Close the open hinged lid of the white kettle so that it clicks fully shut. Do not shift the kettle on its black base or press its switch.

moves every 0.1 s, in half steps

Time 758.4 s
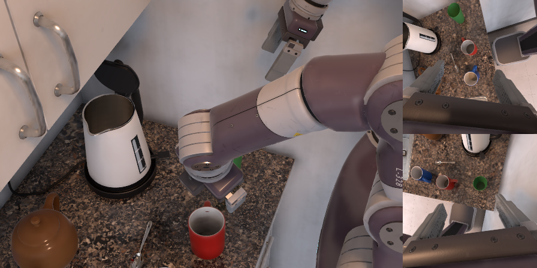C547 R525685470457590494501507600094e587593432 L497686396503590543567530432094e546593348

R500498500500500500477
R494500503506492501500
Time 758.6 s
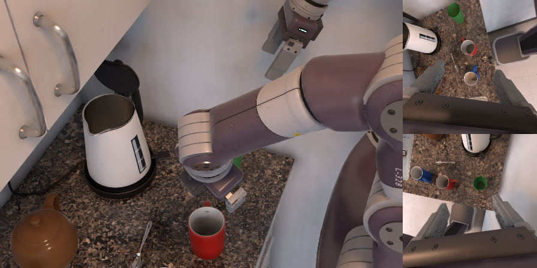C547 R525685471457590494500507600072e587593432 L497686396503590543567530432094e546593348

R485504506516478502464
R473508510529464502500
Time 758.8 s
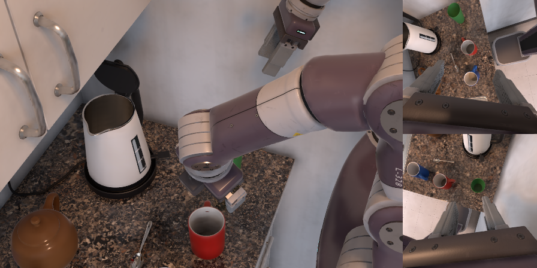C547 R522685472457590497490499600048e586593433 L497686396503590543567530432094e546593348

R466510513539450502476
R460510516545442501500
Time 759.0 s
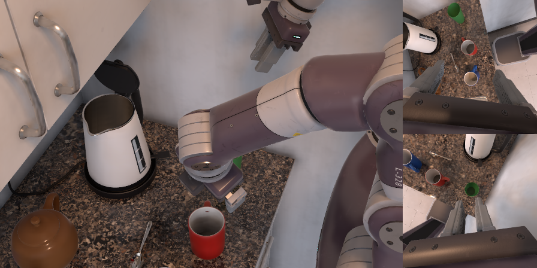C547 R518687473456590502471484594023e585593434 L497686396503590543567530432094e546593348

R456512519546440499477
R456512519546440499500
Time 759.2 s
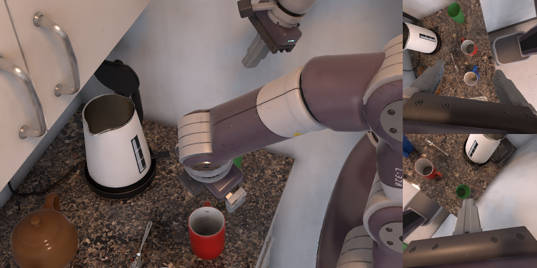C547 R513688475456590508451469581000e582593437 L497686396503590543567530432094e546593348

R458510518546442497500
R458510516546440495500
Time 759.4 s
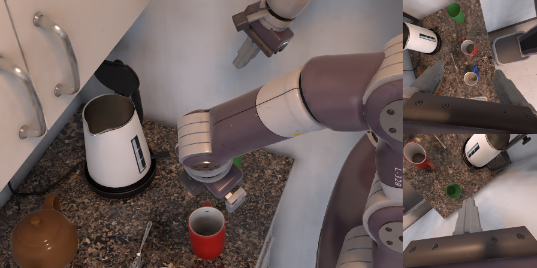C547 R509689477455588513435458563000e579593439 L497686396503590543567530432094e546593348

R456510517546440495500 L502498498
R456510519546440493500
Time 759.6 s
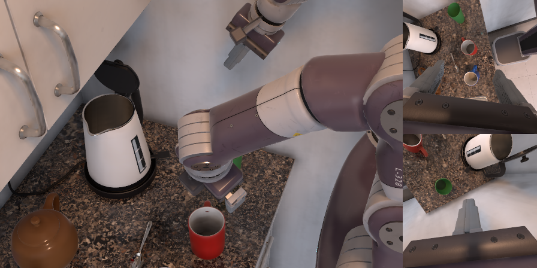C547 R504691479454587518422451539000e575594441 L497686396503590543567530432094e546593348

R456510519545442491500
R454512517545440491500
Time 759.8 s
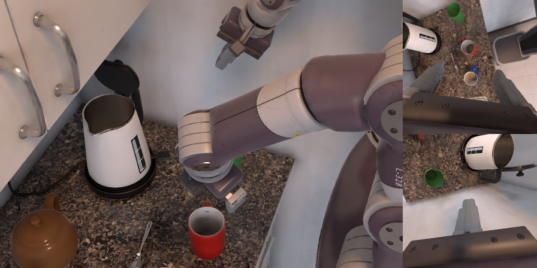C547 R499692481453585522415450512000e571595442 L497686396503590543567530432094e546593348

R454512517545440491500
R456510519545440489500
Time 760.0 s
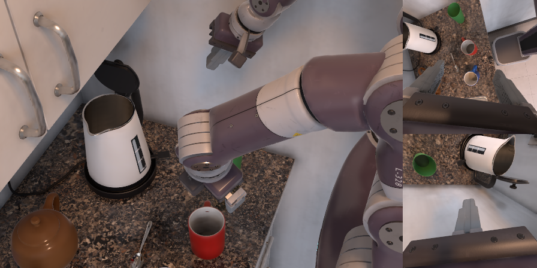C547 R494694483451583525413453484000e567597444 L497686396503590543567530432094e546593348

R456510519543440490500
R454510517543440490500
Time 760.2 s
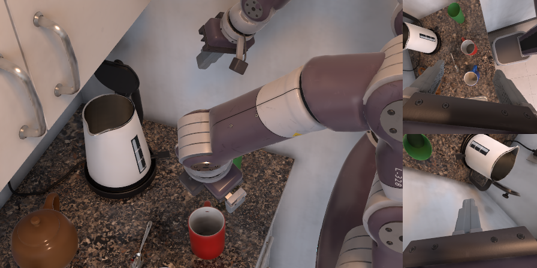C547 R489695485448581527418461458000e563598446 L497686396503590543567530432094e546593348

R456512517543440490500e459512520
R456512517545442489500e459512520 Le502502500
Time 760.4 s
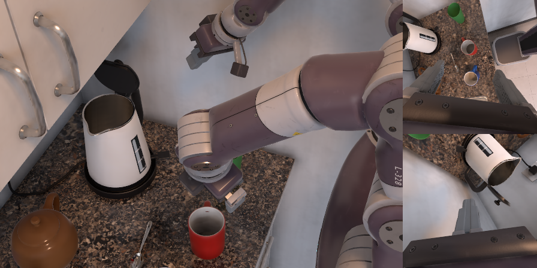C547 R484696487445579528428473436000e558599448 L497686396503590543567530432094e546592348

R454510517545442489500e462518518
R462510516541450490500e470520515
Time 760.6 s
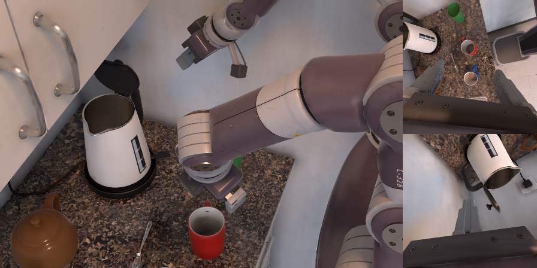C547 R478698489443577529443488419000e554601450 L497686396503590543567530432094e546593348

R471506512531462493500e475512512
R485502506520478497500
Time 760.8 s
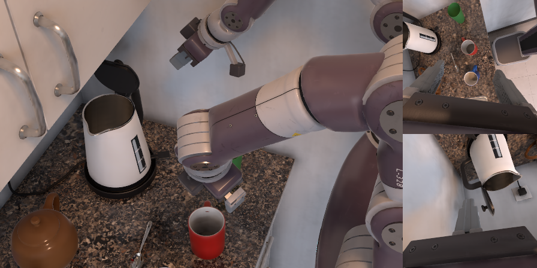C547 R475699490441575530453498412000e551603452 L497686396503590543567530432094e546593348

R496500501508492499500
R502498498502498500500
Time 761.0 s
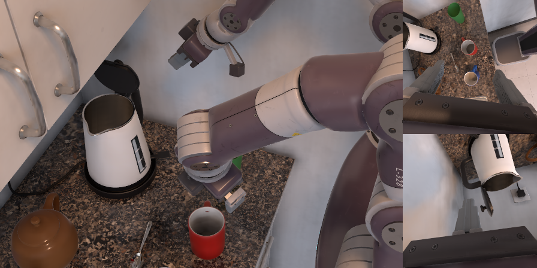C547 R475699490441575530455500411000e550603452 L497686396503590543567530432094e546593348

hold
hold
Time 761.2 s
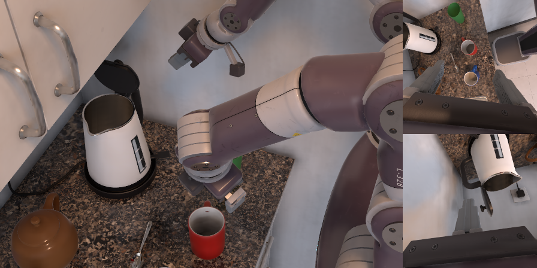C547 R475699490441575530455500411000e550603452 L497686396503590543567530432094e546593348

R483500507
R450506519500498500500
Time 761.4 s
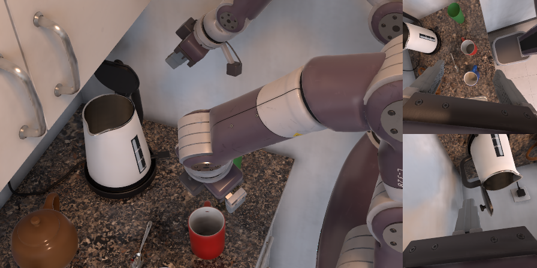C547 R472699491441575530455500411000e549604452 L497686396503590543567530432094e546593348

R427514529
R418518536
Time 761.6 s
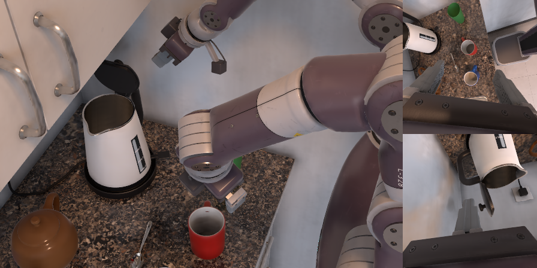C547 R464701495441575530456500410000e544608455 L497686396503590543567530432094e546593348

R424518535
R439518527
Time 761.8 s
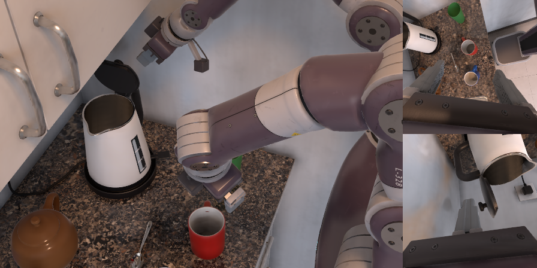C547 R455703499441575529456500410000e538613458 L497686396503590543567530432094e546593348

R458508500500498502500
R475494469500494500500
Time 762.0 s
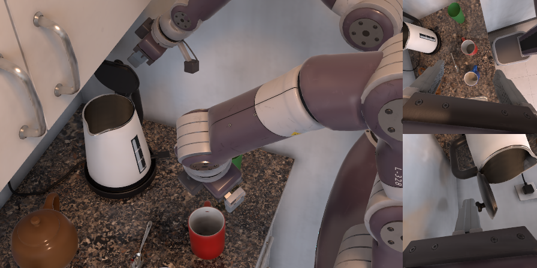C547 R451704498440575528457500410000e535616459 L497686396503590543567530432094e546593348

R484490448500490498500
R480494436500488498500
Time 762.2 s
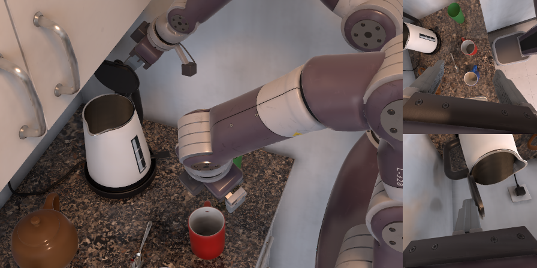C547 R449703492440576526461500408000e534615457 L497686396503590543567530432094e546593348

R478508433497486496500
R476522433497486494500
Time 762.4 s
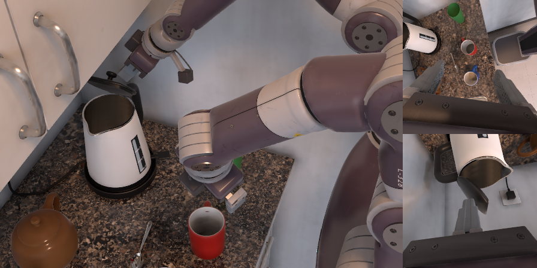C547 R447704485440577522466500406000e533616454 L497686396503590543567530432094e546593348

R477534437497486496500
R481542442499488496500
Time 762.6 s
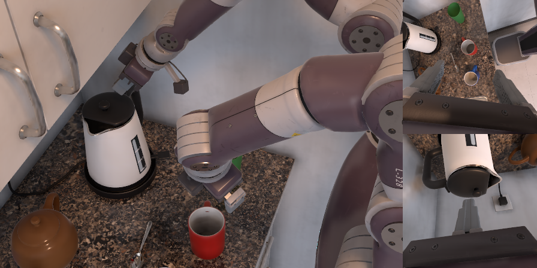C547 R444709479441578519470500405000e530618452 L497686396504590543567530432094e546593348

R489544453500492498500 L504498499
R493540469500494498500
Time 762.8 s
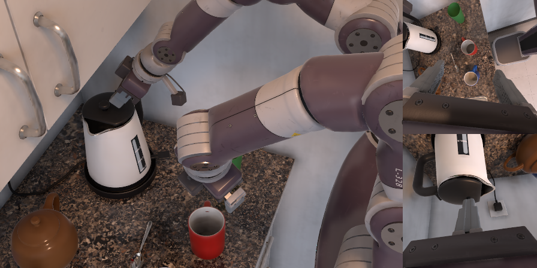C547 R443714474441579517473500404000e527621451 L497686396503590543567530432094e546593348

R497532482
R501522492
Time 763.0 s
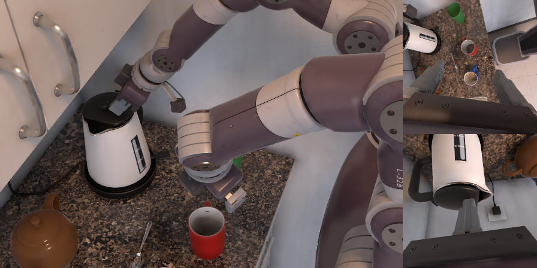C547 R442717473441579516474500403000e525623451 L497686396503590543567530432094e546593348

R502514498
R502508498
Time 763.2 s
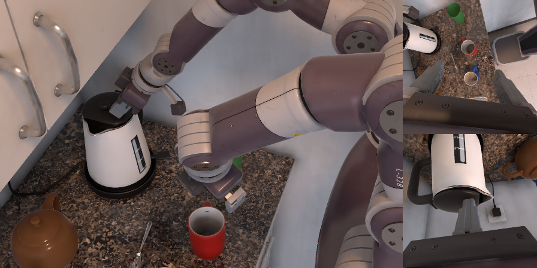C547 R442719473441579516474500403000e525624451 L497686396503590543567530432094e546593348

R502506498
R502506500
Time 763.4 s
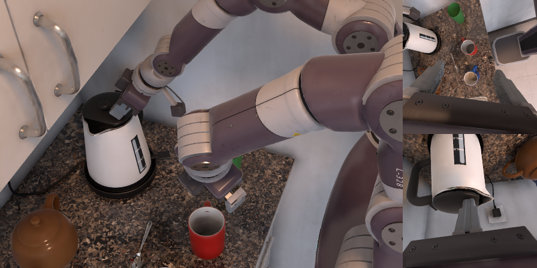C547 R442720473441579516474500403000e524625451 L497686396503590543567530432094e546593348

R504508499
R504508499
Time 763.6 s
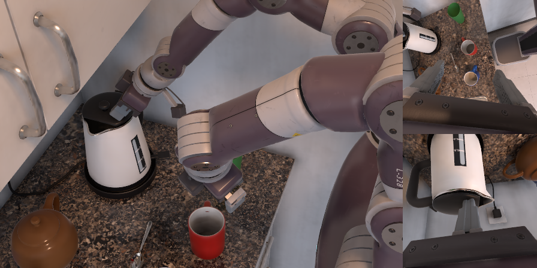C547 R442720473441579516474500403000e524625451 L497686396503590543567530432094e546593348

R502508500500500500500
R502510500
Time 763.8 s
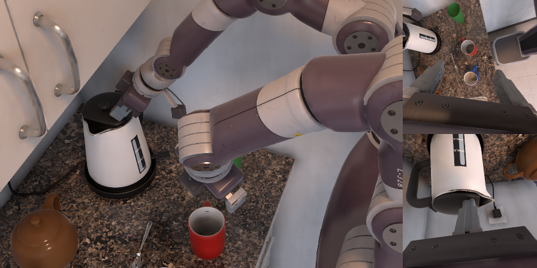C547 R442721473440579516474500403000e524626451 L497686396503590543567530432094e546593348

R502512500
R502516500
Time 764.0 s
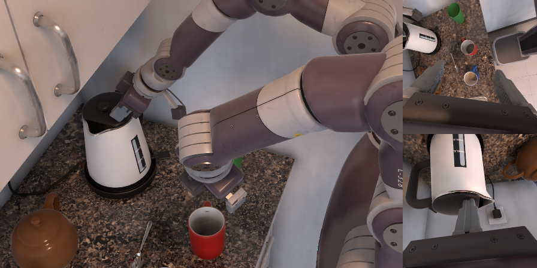C547 R442721473440579516474500403000e524626451 L497686396503590543567530432094e546593348

R502514500
hold
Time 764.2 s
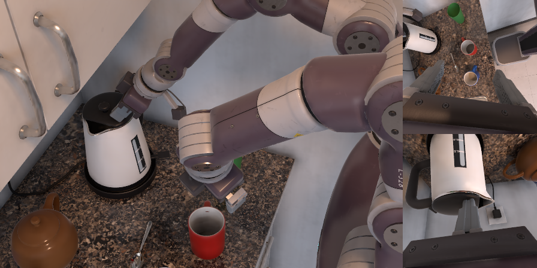C547 R442721473440578516474500403000e523626451 L497686396503590543567530432094e546593348

hold
hold
R502500500
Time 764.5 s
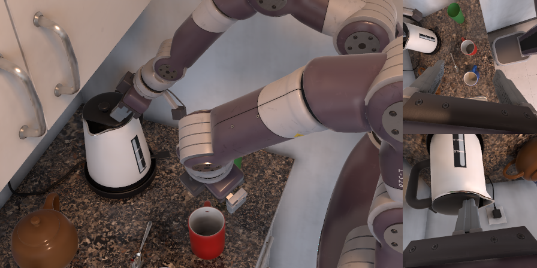C547 R442721473440578516474500403000e523626451 L497686396503590543567530432094e546593348

R504486499
R514464496
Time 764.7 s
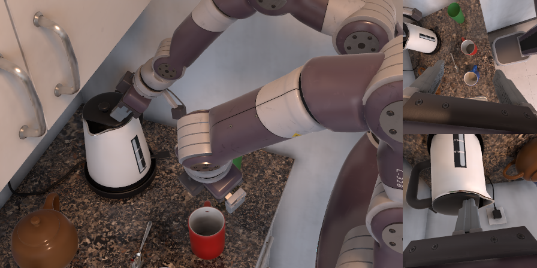C547 R442721473441579516474500403000e524625451 L497686396504590543567530432094e546593348

R527446492500500500540
R550442484
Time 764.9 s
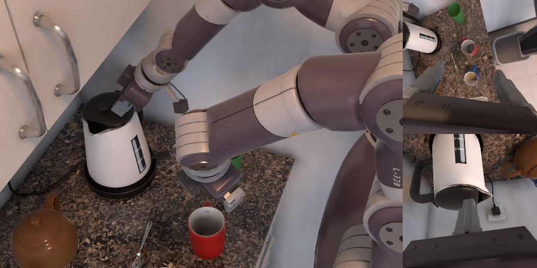C547 R445715472441579516474500403000e528621450 L497686396504590543567530432094e546593348

R566446480500500500540e562450483 Le498498500
R570454480500500500540e562456483
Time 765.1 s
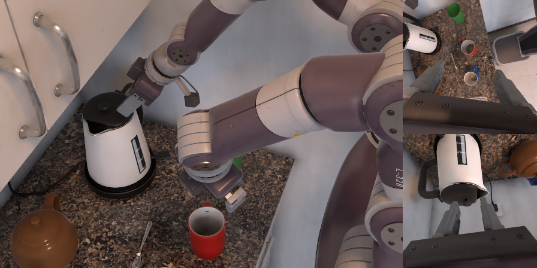C547 R452709470440579516474500403040e534615448 L497686396503590543567530432094e547592348

R566466482500500500540e558466483 Le498500500
R551478486500500498526e543476488
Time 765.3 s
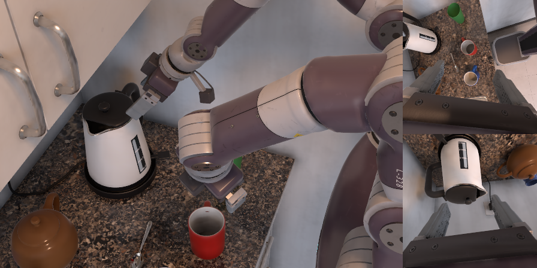C547 R459705468440578516474500403080e541611446 L497686396503590543567530432094e546593348

R533488491e531488491 Le500498500
R517494493
